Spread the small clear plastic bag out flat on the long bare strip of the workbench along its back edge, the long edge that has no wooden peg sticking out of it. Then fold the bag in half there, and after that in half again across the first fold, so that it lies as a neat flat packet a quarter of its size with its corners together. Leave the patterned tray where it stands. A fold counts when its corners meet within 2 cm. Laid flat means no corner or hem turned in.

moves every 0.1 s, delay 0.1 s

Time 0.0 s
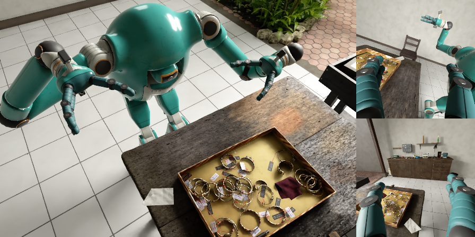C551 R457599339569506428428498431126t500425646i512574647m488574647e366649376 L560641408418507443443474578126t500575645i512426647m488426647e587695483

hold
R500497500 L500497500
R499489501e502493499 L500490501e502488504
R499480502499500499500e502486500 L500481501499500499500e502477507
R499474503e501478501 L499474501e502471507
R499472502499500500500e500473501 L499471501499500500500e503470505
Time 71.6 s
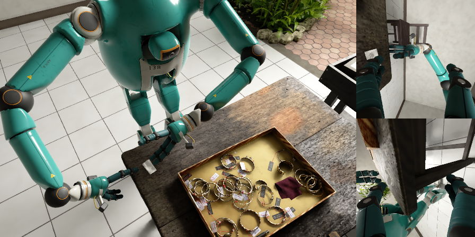C551 R453705340569560541448580470126t500428646i512571647m488571646e383625368 L473673354422520440484402488126t500575645i512426646m488425646e569644440

L489509497499495502500
L495511498
L499510499
L499509500
L499508500
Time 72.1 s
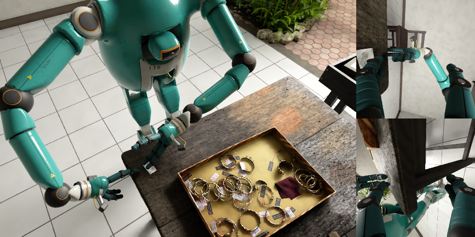C551 R453705340569560541448580470126t500428646i512571647m488571646e383625368 L470678353426518435487402488126t500575645i512426646m488425646e564651442

L500507500
L501506501
L501506501
Li500499500
L501503500i500497499m500497499
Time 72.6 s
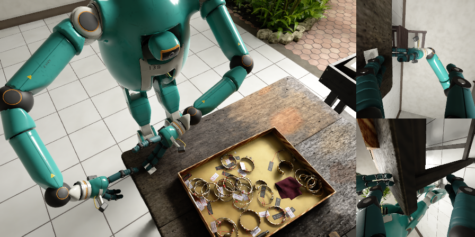C551 R453705340569560541448580469126t500428646i512571647m488571646e383625368 L470681353426518435487402488126t500575645i512429647m488429648e563653443

Li500495499m500495498
L500501500
L499498499i500494498m500494498
L499494499i500493497m500493497
L499490499
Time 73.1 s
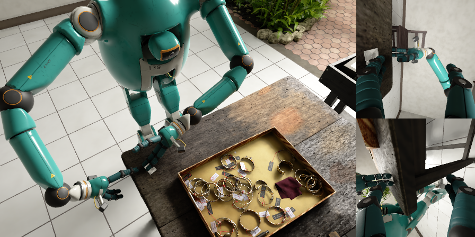C551 R453705340569560541448580470126t500428646i512571647m488571646e383626368 L470680353426518435487402488126t500575646i512426647m488426647e564652442

L500488500i500498499m500498499
L501489501i500501501m500502501
L503490502i500503501
L508491504500501499500
L515491507500503498500
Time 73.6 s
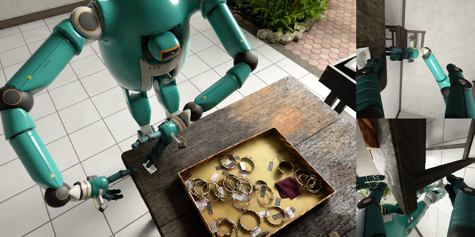C551 R453705340569560541448580470126t500428646i512571647m488571646e383625368 L471674354426518435486402488126t500575645i512426647m488425646e568646441

L521494510501504498500
L525497511502505498500
L525498511502506498500
L523497510502506498500
L517498508502504498500
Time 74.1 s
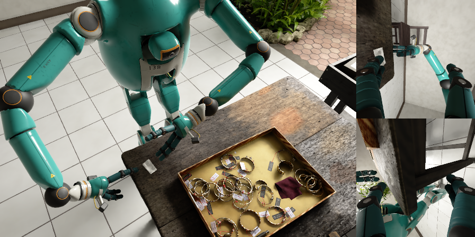C551 R453705340569560541448580470126t500428646i512571647m488571646e383625368 L484672360421523443481403487126t500575645i512426647m488426646e579638445

L510499505501502499500
L504500502
L501500501500501500500
hold
hold
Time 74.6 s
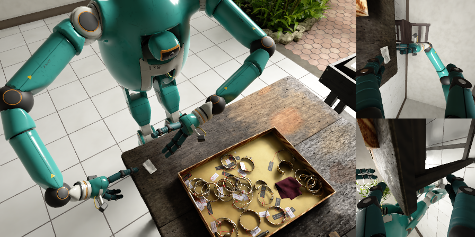C551 R453705340569560541448580470126t500428646i512571647m488571646e383625368 L486671361420525445480403486126t500575645i512426647m488426646e581636447

R498495499 L503497501
R496490498 L507493504
R493481495 L514487508
R489473493 L519481511
R486464491 L525473514
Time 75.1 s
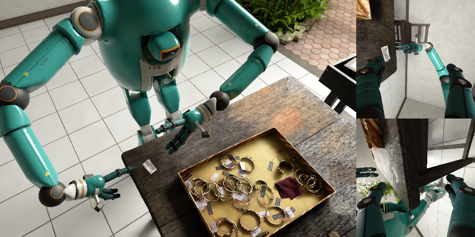C551 R450697338569560540448580469126t500428646i512571647m488571646e380620369 L492666364420525445480403486126t500575645i512426647m488426646e586631450

R484460491 L528470517
R485462491 L527472517
R488469493 L522477514
R491479495 L515484509
R495487496 L509491504
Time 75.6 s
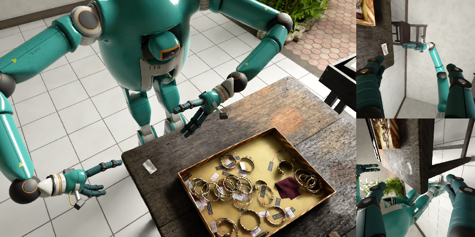C551 R442678334569560541448580469126t500428646i512571647m488571646e375611371 L505652372420525445480403486126t500575645i512426647m488426646e596620461

R498494498 L504496502
hold
hold
hold
hold
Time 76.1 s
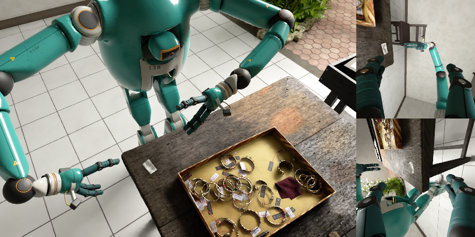C551 R442677333569560541448580469126t500428646i512571647m488571646e375610371 L506651373420525445480403486126t500575645i512426647m488426646e596619462

hold
hold
hold
hold
hold
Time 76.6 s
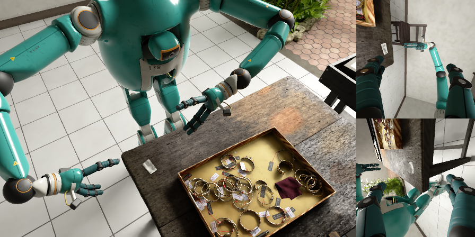C551 R442677333569560541448580470126t500428646i512571647m488571646e375610371 L506652373420525445480403486126t500575645i512426647m488426646e596619462

done
